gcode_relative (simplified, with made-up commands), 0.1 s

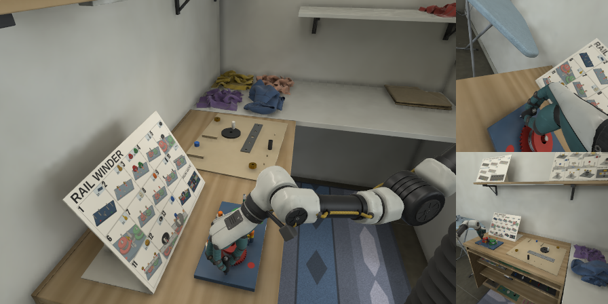R 683 -189 61, 6 -1 -100, 99 9 6, 9, tips 15 34 124, 24 57 126, 7 58 125, -10 42 56, -22 42 51. Base. Camera 771 230 642, -18 -82 -54, -98 21 0

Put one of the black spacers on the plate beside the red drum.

G91 G1 X0.4 Y0.2 Z-4.5 A0.0 B0.0 C0.0 S0.0
